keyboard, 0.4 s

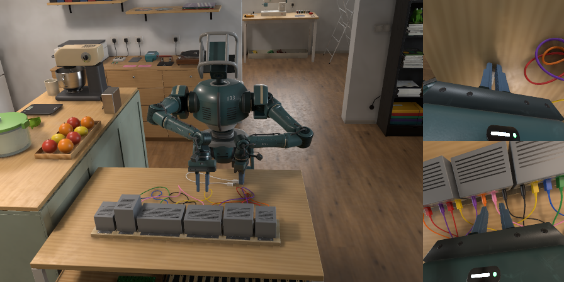R -71 886 1367, -3 91 -42, -99 2 11, 25. L 108 1007 1610, 0 100 0, -30 0 -95, 8. Base. Camera 1020, -2 44 90, 100 4 0

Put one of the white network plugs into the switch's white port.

R> w2 L> r2 x8
